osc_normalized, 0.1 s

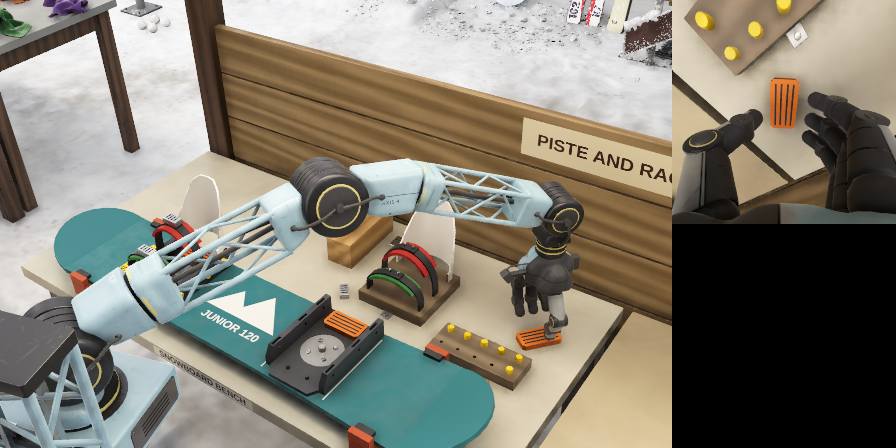R 671 -685 64, -1 1 -100, 83 56 0, 57, tips 0 -41 176, 30 39 178, 0 39 178, -30 39 178. Base. Camera -652 -810 1239, 75 33 -58, 36 -93 -6

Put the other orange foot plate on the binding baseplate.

[0.001, 0.003, -0.052, 0.000, 0.000, 0.000, 0.24, 0.000, 0.000, 0.000, 0.000, 0.000, 0.000, 0.000, 0.000, 0.000, 0.000, 0.000, 0.000, 0.000, 0.000, 0.000]
